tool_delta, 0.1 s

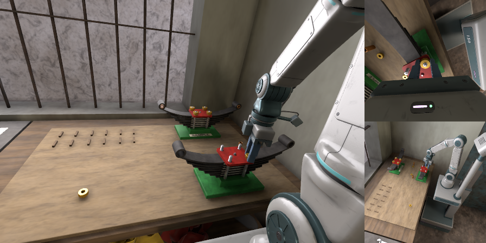R 255 320 456, 0 100 0, -13 0 -99, 25. Base. Camera 462, 5 44 90, 99 -11 0

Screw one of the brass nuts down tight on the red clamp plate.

R500500500500500499490 B500500500
